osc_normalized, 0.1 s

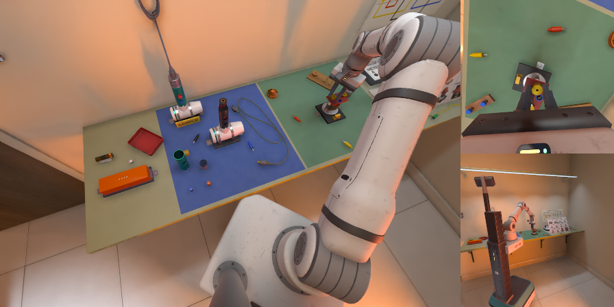R 712 65 114, 0 0 -100, 31 95 0, 22. Base. Head 28 63. Camera -20 180 739, 40 21 -89, 47 -88 0

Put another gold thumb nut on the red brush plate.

[0.001, 0.000, -0.016, 0.000, 0.000, 0.000, 0.99, 0.000, 0.000, 0.000, 0.000, 0.000]
